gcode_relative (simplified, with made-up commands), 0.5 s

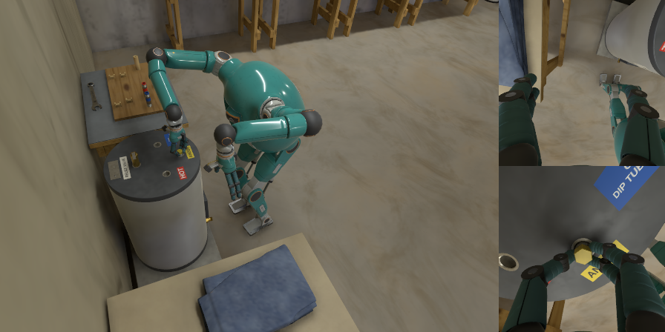R 441 -15 820, 1 1 -100, -85 -52 -1, 15, tips 0 -16 144, 12 19 146, -12 15 145. L 424 428 1029, 0 0 -100, 0 -100 0, 126, tips 0 75 145, 12 -74 147, -12 -74 147. Base. Camera 813 1166 2001, -38 -57 -73, -85 52 3

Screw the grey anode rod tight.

T1 G91 G1 X0.0 Y-1.4 Z-0.3 A0.3 B0.0 C-61.5 S0.0
T1 M100 (thumb) 0.0 0.7 -1.1
